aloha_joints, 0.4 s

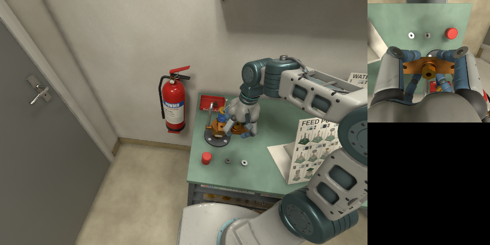R joints 58 -86 4 108 0 67 -16, 444 17 1023, 0 0 -100, 72 70 0, 58, tips 0 -38 156, 39 0 157, 0 39 157, -39 0 157. Torso joints 592. Base. Camera 16 173 1558, 62 8 -78, 13 -99 0
[1.006, -1.495, 0.075, 1.893, -0.001, 1.173, -0.280, 0.36, 0.000, -0.038, 0.156, 0.039, 0.000, 0.157, 0.000, 0.039, 0.157, -0.039, 0.000, 0.157, 0.592, 0.000, 0.000, 0.000]

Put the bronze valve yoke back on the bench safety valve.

[0.821, -1.313, 0.128, 1.544, 0.004, 1.468, -0.282, 0.27, 0.000, -0.020, 0.149, 0.010, 0.000, 0.144, 0.000, 0.009, 0.145, -0.009, 0.000, 0.145, 0.592, 0.000, 0.000, 0.000]
